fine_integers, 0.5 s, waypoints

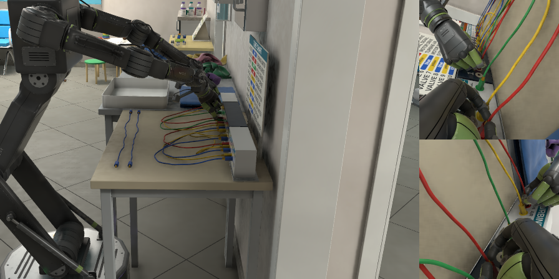R 617 103 33, 58 -17 -79, 0 98 -21, 0, tips 20 35 106, 19 54 106, 7 45 63, -10 43 56, -22 42 51. L 618 281 32, 57 -19 -80, 3 98 -21, 0, tips 19 -37 105, 19 -55 107, 6 -45 63, -10 -43 56, -22 -42 51. Base. Camera 464 -1668 597, 6 94 -34, 100 -6 3
61675,10339,3281,-875,25048,-2719,0,2005,3529,10556,1908,5386,10603,654,4506,6303,-993,4276,5593,-2208,4212,5102,61814,28117,3238,-427,25234,-2832,0,1899,-3732,10514,1886,-5480,10670,632,-4451,6324,-1013,-4297,5632,-2184,-4156,5082,0,0,0

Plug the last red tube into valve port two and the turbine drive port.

61060,10257,3216,-746,25002,-2784,0,1794,4505,10189,2021,4634,10324,651,4511,6378,-1001,4282,5559,-2173,4220,5106,61212,28146,3299,-663,25159,-2687,0,1874,-4557,10222,2017,-4622,10325,628,-4430,6387,-983,-4269,5679,-2116,-4159,5155,248,17,-29
